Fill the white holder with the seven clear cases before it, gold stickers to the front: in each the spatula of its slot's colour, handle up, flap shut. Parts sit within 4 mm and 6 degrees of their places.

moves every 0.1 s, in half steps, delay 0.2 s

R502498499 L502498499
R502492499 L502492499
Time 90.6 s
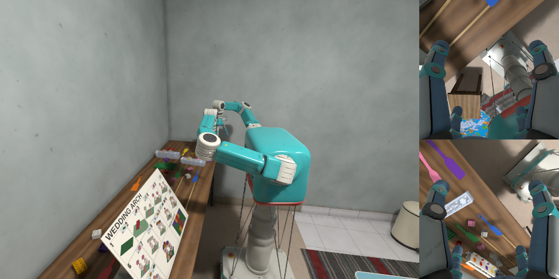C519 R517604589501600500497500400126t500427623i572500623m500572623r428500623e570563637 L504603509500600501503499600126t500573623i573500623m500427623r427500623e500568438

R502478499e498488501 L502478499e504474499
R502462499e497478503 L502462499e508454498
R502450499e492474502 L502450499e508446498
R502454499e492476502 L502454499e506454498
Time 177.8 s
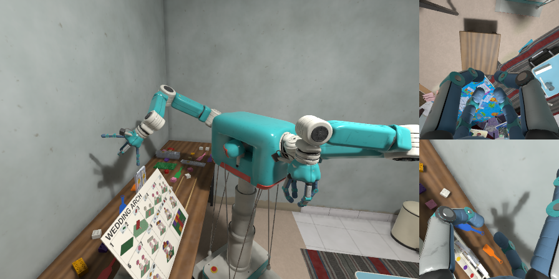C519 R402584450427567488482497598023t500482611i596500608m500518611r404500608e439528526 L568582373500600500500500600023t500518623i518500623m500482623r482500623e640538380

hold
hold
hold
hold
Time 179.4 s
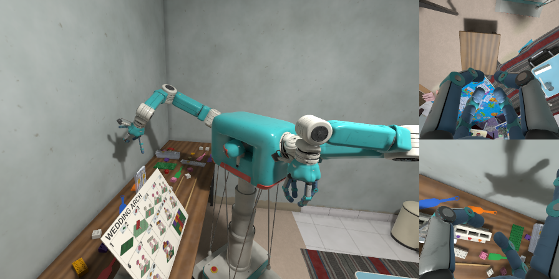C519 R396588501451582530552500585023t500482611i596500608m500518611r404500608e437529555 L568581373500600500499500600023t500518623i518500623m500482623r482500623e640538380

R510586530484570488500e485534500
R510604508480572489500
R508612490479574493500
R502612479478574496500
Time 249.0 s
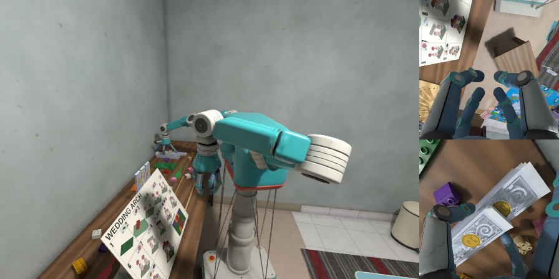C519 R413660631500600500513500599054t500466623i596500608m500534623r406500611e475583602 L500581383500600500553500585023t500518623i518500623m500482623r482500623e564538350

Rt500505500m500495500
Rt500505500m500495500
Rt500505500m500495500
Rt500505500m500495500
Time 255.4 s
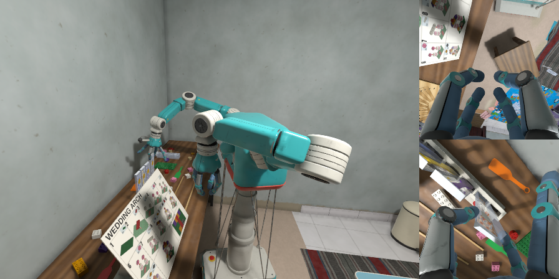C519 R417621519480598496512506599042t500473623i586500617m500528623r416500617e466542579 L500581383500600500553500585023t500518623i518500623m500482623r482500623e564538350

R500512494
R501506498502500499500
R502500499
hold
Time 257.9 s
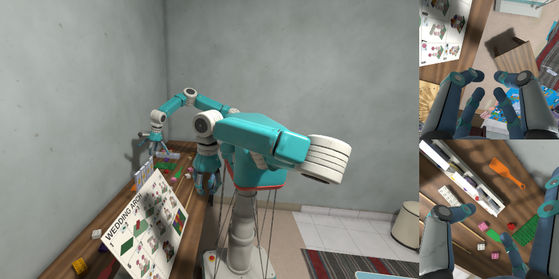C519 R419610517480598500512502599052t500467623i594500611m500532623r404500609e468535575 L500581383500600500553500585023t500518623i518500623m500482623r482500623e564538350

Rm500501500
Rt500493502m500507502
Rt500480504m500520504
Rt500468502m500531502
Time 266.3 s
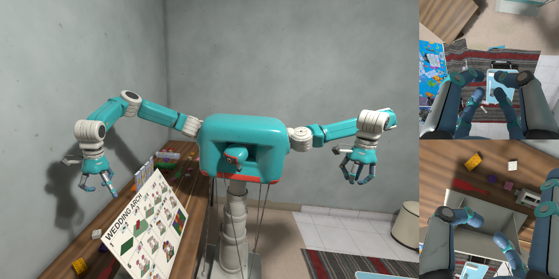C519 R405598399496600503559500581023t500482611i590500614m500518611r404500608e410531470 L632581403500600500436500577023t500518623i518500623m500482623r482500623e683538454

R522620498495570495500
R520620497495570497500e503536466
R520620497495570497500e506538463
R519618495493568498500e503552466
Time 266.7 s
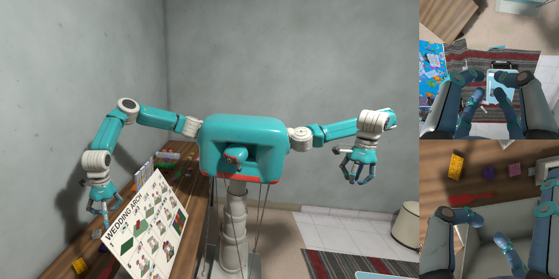C519 R409625399500600502591499541023t500482611i590500614m500518611r404500608e409539465 L632581403500600500436500577023t500518623i518500623m500482623r482500623e683538454

R515602496493558498500e501556473
R512576497495544497500
R508544498498528499500
R504516499498512501500
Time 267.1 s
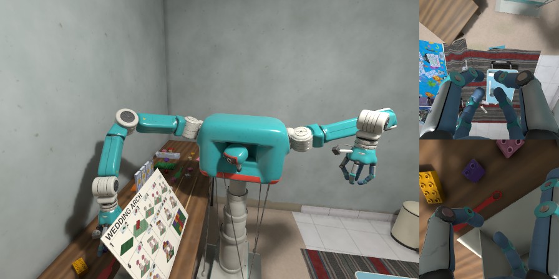C519 R412649398501600498600498495023t500482611i590500614m500518611r404500608e410550457 L632581403500600500436500577023t500518623i518500623m500482623r482500623e683538454

R501500502
R499496502500500500500
hold
hold
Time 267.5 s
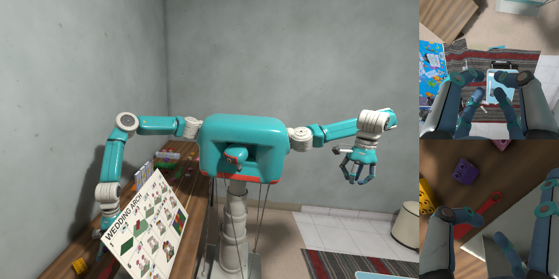C519 R413653398501600496599498487023t500482611i590500614m500518611r404500608e411553455 L632581403500600500436500577023t500518623i518500623m500482623r482500623e683538454

hold
R502518501t500501500i506500495m500499500
R502540501t500503499m500496498r502500501
R502558501t500501500i506500495m500499500r501500500
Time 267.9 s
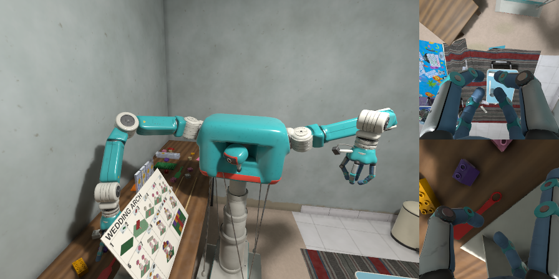C519 R413655398501600497599498487023t500482611i590500614m500518611r404500608e411554455 L632581404500600500436500577023t500518623i518500623m500482623r482500623e683538454

R504564499t500501500i503500497r500500499
R502558499i502500498r498500499
R500544500
R501528502r500500501
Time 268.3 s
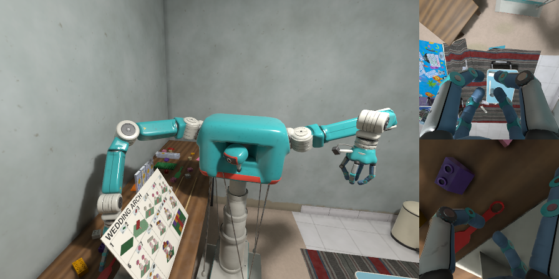C519 R414667397502600497599498487020t500483611i595500610m500516611r405500609e412561451 L632581403500600500436500577023t500518623i518500623m500482623r482500623e683538454

R501516502r501500501
hold
hold
Rr499500499
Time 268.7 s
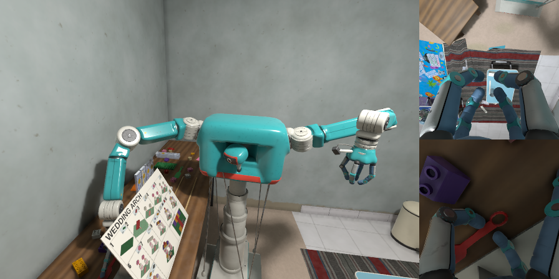C519 R414673397501600497599498487019t500484611i597500608m500516611r404500609e413566450 L632581403500600500436500577023t500518623i518500623m500482623r482500623e683538454

Rt500499501
Rt500503501m500496500
Rt500504501m500495500
hold
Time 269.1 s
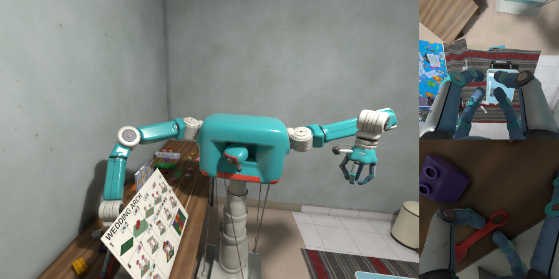C519 R414673397501600497599498487019t500484611i597500608m500516611r405500610e413566449 L632581403500600500436500577023t500518623i518500623m500482623r482500623e683538454

Rt500504500m500495500
Rt500500501m500499500
Rt500502498i498500502m500495497r500500499
Ri495500504m500495496r501500501
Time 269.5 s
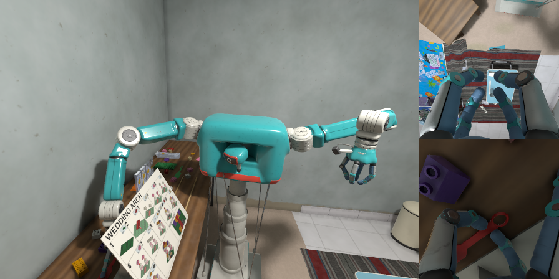C519 R414673397501600497599498487011t500488611i597500608m500512611r405500610e413566449 L632581403500600500436500577023t500518623i518500623m500482623r482500623e683538454

Rt500504498m500494496r502500502
R501496502i495500504
R500482500i495500504r501500501
R499466498500500500500i495500504
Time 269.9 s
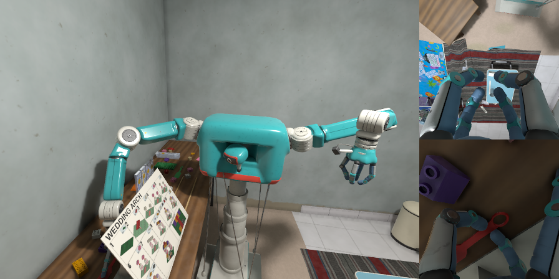C519 R414673398501600497599498487011t500488610i596500609m500512611r407500611e413566449 L632581403500600500436500577023t500518623i518500623m500482623r482500623e683538454

R499454498504500499500t500504497i495500504m500493496r502500502
R499448496508500500500t500505497i495500504m500492496
R497436490520500499500t500505496i495500504m500492495r503500502
R498420484532500497500t500506495i494500504m500491494r503500502
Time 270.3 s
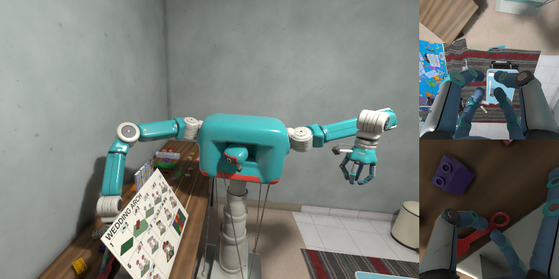C519 R414665397502600499599498487010t500488611i590500613m500512611r408500613e413562450 L632581403500600500436500577023t500518623i518500623m500482623r482500623e683538454

R502406483534500497500t500507495m500490493r503500502
R500394485529496498500m500489493r505500503
R495384495521482501500t500508494i496500502m500488492r506500504
R488380508515466502500t500509494i495500503m500487491
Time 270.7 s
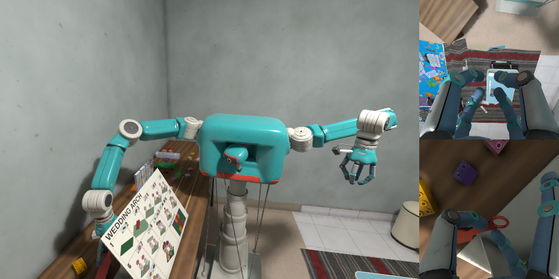C519 R413648394503598521599499487010t500488611i584500617m500512611r412500615e417558446 L632581403500600500436500577023t500518623i518500623m500482623r482500623e683538454

R481378520511452503500i495500503r506500503
R476380527509440504500i495500503r505500503e496428530
R473380530509434504500e495428536
R474378528509434504500t500509493i498500501r504500502
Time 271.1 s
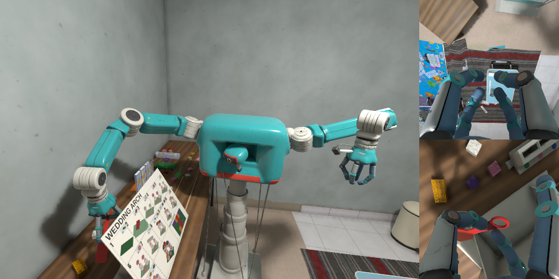C519 R410622396494595531599501515010t500488611i580500620m500512611r418500619e419547447 L632581403500600500436500577023t500518623i518500623m500482623r482500623e683538454

R473378524510432506500
R473378522508432506500
R476380519508432508500
R483384515506432509500i499500500r502500501
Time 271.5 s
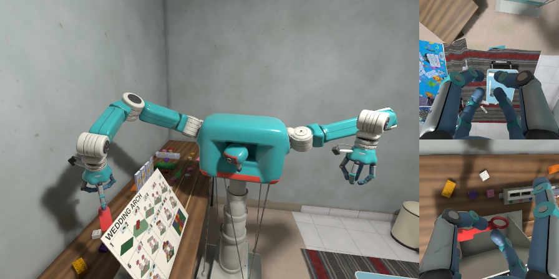C519 R404596401476592529579501562010t500488611i577500622m500512612r423500621e417532456 L632581403500600500436500577023t500518623i518500623m500482623r482500623e683538454

R510398508506432509500
R542416501505432509500e509460533
R577436493503432510500e515462525 L502498501
R603450489503432510500e520468511
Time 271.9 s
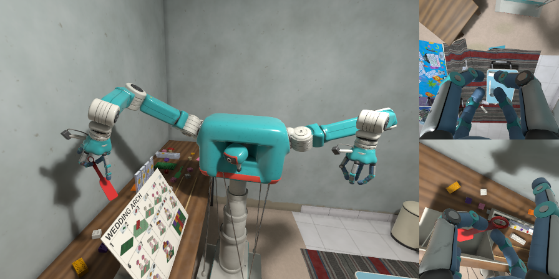C519 R403572403458589516538501593010t500488611i576500622m500512612r424500622e417523466 L632581403500600500436500577023t500518623i518500623m500482623r482500623e683538454

R616458485501434510500e523470502
R618462482499436511500e526470497
R619464482498438509500e529472492
R619466482498440509500e532474489
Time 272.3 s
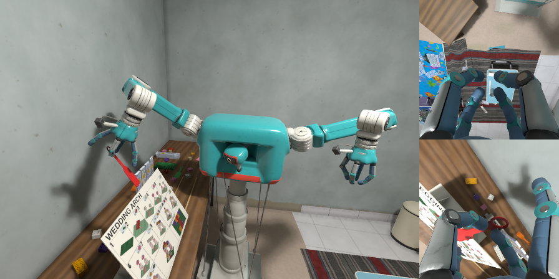C519 R425562400449586493488501599010t500488611i576500622m500512612r425500622e421515470 L632581403500600500436500577023t500518623i518500623m500482623r482500623e683538454

R618466482496440507500e532474489
R618466484495442505500
R617466487495444505500
R610470486495448505500
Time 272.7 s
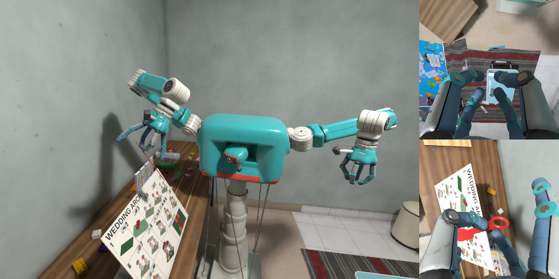C519 R451554394452582468444500583010t500488611i576500622m500512612r425500622e428509467 L632581403500600500436500577023t500518623i518500623m500482623r482500623e683538454

R588474488495458504500
R561482494497472503500
R531488498498486501500e514492498
R510494499
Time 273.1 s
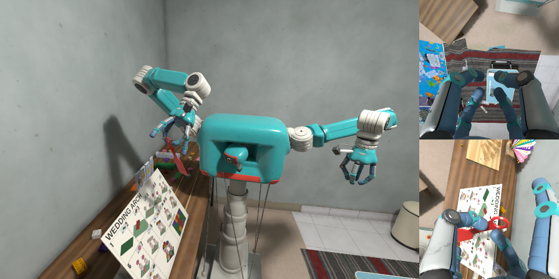C519 R472549391464579450419500559010t500488611i576500622m500512612r425500622e435505464 L632582403500600500436500577023t500518623i518500623m500482623r482500623e683538454

hold
R498498501500500500500
hold
R499498502 L499498502
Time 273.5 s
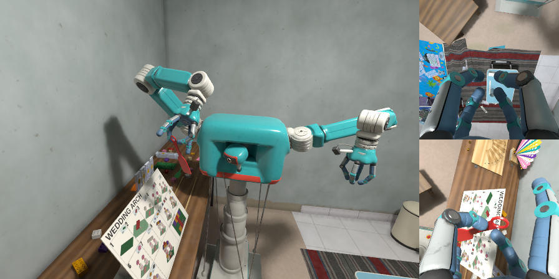C519 R475548391466579449417500556010t500488611i576500622m500512612r425500622e437504463 L632581403500600500436500577023t500518623i518500623m500482623r482500623e683538454

B500501495
B500501486
B500501473
R499498504 L499498502 B500500462
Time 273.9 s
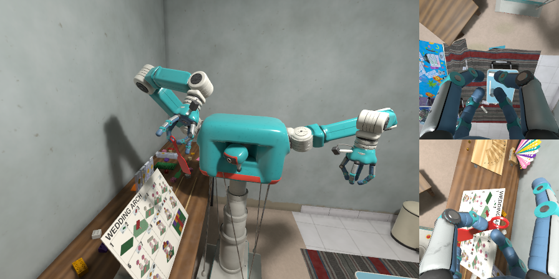C519 R474548391465579449417500556010t500488611i576500622m500512612r425500622e436504464 L631581403500600500437500577023t500518623i518500623m500482623r482500623e683538454

R497498503 L498498499 B500499454
L497498497 B500498446
B500497437
B500496430
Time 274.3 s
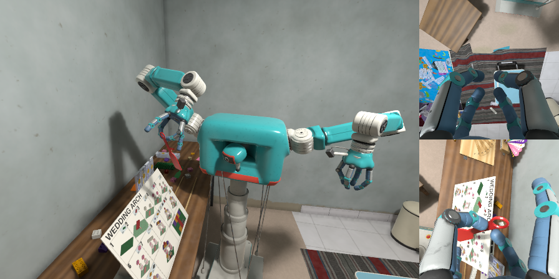C519 R463548400460579453424500565010t500488611i576500622m500512612r425500622e434504475 L621581393500600500446500584023t500518623i518500623m500482623r482500623e679538440

B501494426
R498498501 L498498499 B501492422
L498498499 B501491420
B501489420
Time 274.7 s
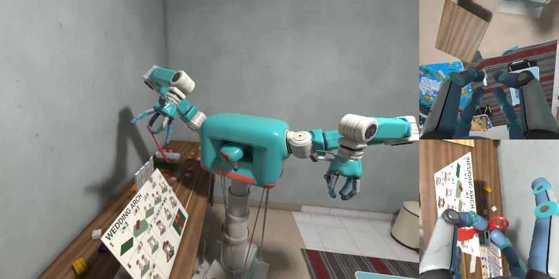C519 R448548418451579462439500579010t500488611i576500622m500512612r425500622e434504496 L600581380500600500464500593023t500518623i518500623m500482623r482500623e667538414

B501487424
B501484426
B501482428
B502481434
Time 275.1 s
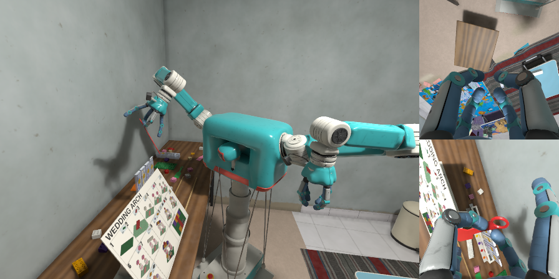C519 R434548442444579475459500591010t500488611i576500622m500512612r425500622e439505521 L574581369500600500487500599023t500518623i518500623m500482623r482500623e647539387

B502479442
B502477453
B502476465
L502498501 B501474474
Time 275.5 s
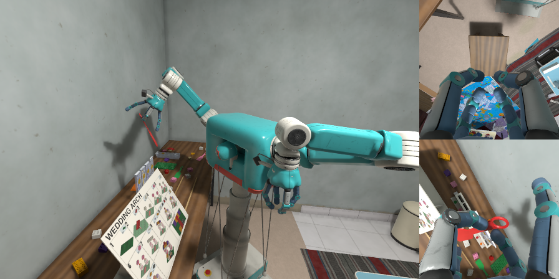C519 R427548464440579487478500598010t500488611i576500622m500512612r425500622e448505542 L549581364500600500507500600023t500518623i518500623m500482623r482500623e623539366

B500473483
B500473488
B495472493
R502496499 B484472498
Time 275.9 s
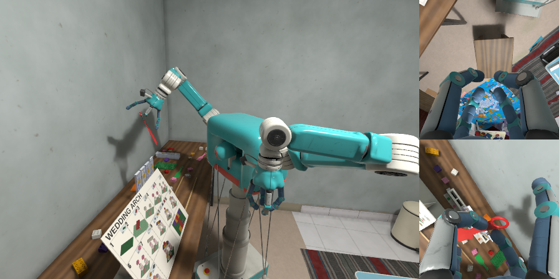C519 R425548471439579491485500599010t500488611i576500622m500512612r425500622e453505549 L539582363500600500514500599023t500518623i518500623m500482623r482500623e612538360

L509496502 B474474484
B475475476
R502498506 B485475476
L493500496 B495475468
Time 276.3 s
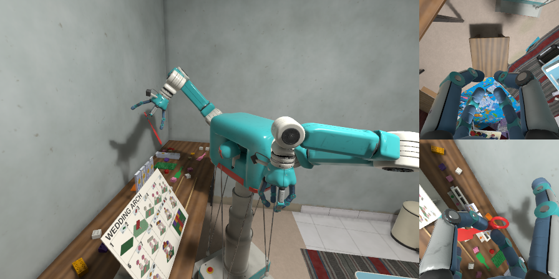C519 R432548471439578489482500598010t500488611i576500622m500512612r425500622e456504549 L551581368500600500511500599023t500518623i518500623m500482623r482500623e621538365

L486502495 B499476460
B499477457
B499475451
B499473444
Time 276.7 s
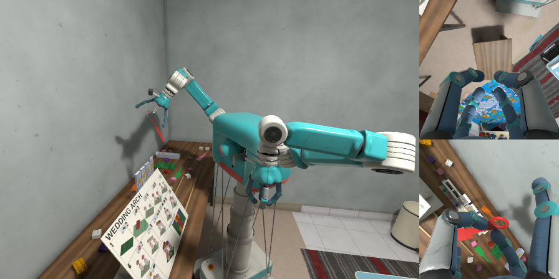C519 R430549484439579495492500600010t500488611i576500622m500512612r425500622e463505558 L538582369500600500520500598023t500518623i518500623m500482623r482500623e613538362

B499472444
R496500501 L496498501 B499472449
B499470465
B499468490
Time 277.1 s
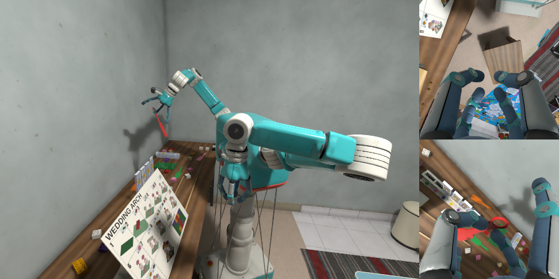C519 R431549505439579506510500600010t500488611i576500622m500512612r425500622e475505572 L517581373500600500537500593023t500518623i518500623m500482623r482500623e590538353

hold
R504496501 L506498500
hold
hold
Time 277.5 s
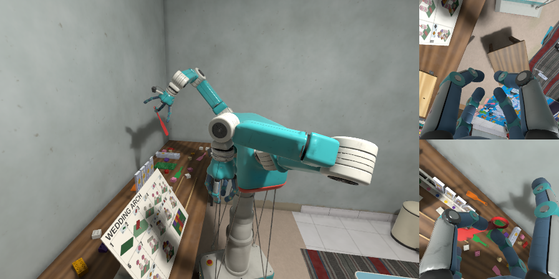C519 R431548509439579508513500599010t500488611i576500622m500512612r425500622e480505576 L511581374500600500541500591023t500518623i518500623m500482623r482500623e579539349

hold
R504518499 B500500500
R510540499
R510566499
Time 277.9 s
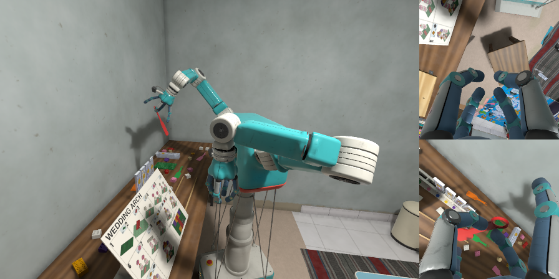C519 R431549509439579508513500599010t500488611i576500622m500512612r425500622e479505576 L511582374500600500541500591023t500518623i518500623m500482623r482500623e580538350

R518582504 L497498503500502500500
R522590506 L499496504
R519586501e480516487 L501496502
R512568497
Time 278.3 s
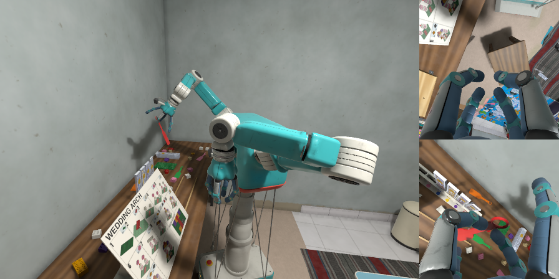C519 R433564509439578508513500599010t500488611i576500622m500512612r425500622e475508575 L511582374500600500541500591023t500518623i518500623m500482623r482500623e579539349

R509546495 L504498499
R508522498 L506498500500498500500
R504506499
R501498498499498498500 L504498499
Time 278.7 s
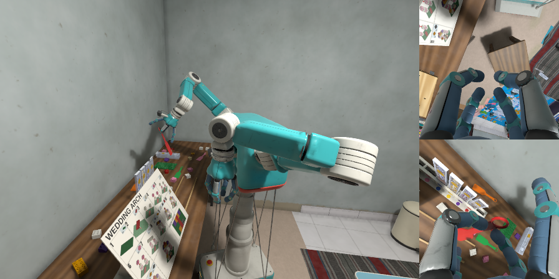C519 R436578509439579508513500599010t500488611i576500622m500512612r425500622e472511573 L511582374500600500542500591023t500518623i518500623m500482623r482500623e579539349

R499496498 L502498499
R500496500500500500500
R497496503501500504500
R474498511503502520500
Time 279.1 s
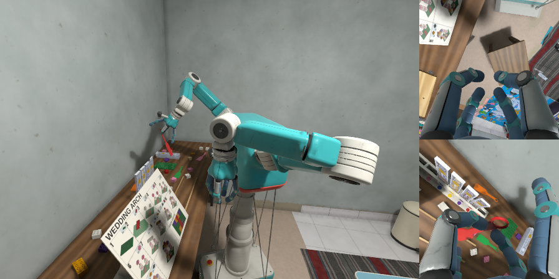C519 R436579508439579508513500599010t500488611i576500622m500512612r425500622e472511572 L511582374500600500541500591023t500518623i518500623m500482623r482500623e579538349

R448500521506502536500
R425506529508502552500
R415510531508502560500e476522482
R443518520504500545500e475522478
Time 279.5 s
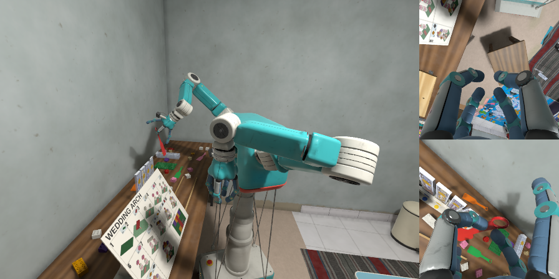C519 R428578511425566511514499599010t500488611i576500622m500512612r425500622e471512572 L511582374500600500541500591023t500518623i518500623m500482623r482500623e579538349

R477524508502500522500
R497518503
R501506502501500502500
hold
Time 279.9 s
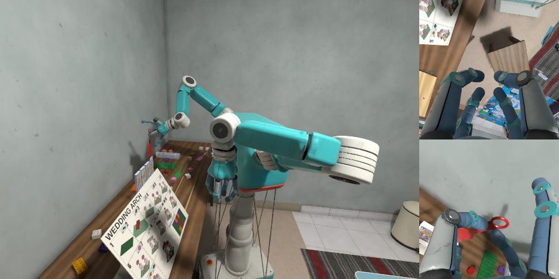C519 R417583515411543513515500599010t500488611i576500622m500512612r425500622e466517568 L511582374500600500541500591023t500518623i518500623m500482623r482500623e579538349

hold
R502504499
R502510499
R502512499
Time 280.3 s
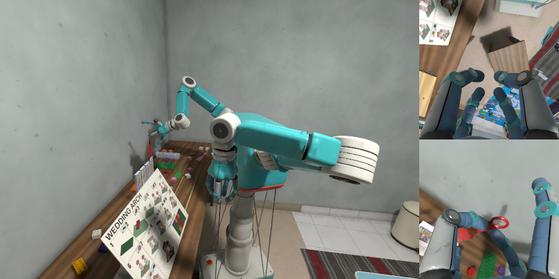C519 R417583515411543513514500599010t500488611i576500622m500512612r425500622e465517567 L511582374500600500541500591023t500518623i518500623m500482623r482500623e579538349

R502508501
R504504501
R506502500
R504506499
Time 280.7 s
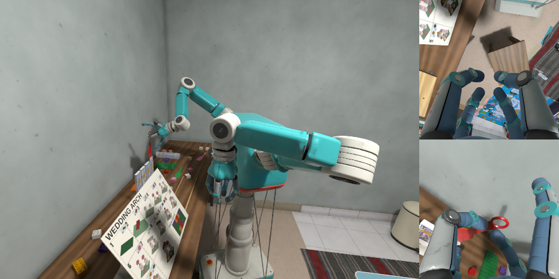C519 R417586515411543513514500599010t500488611i576500622m500512612r425500622e464519567 L511582374500600500541500591023t500518623i518500623m500482623r482500623e579538349

R502512499
R500518500
R498526501499500498500
R494540502499500496500
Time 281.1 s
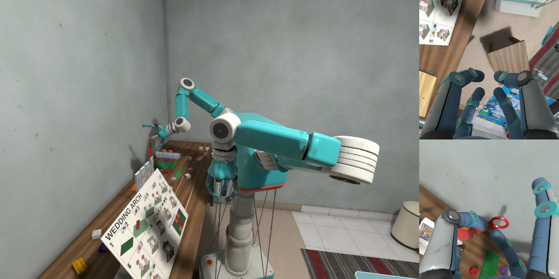C519 R418589515411543513514500599010t500488611i576500622m500512612r425500622e463520566 L511582374500600500541500591023t500518623i518500623m500482623r482500623e579538349

R492552502500500494500
R494566502e478538479
R496574501499500496500e476544473
R498574501
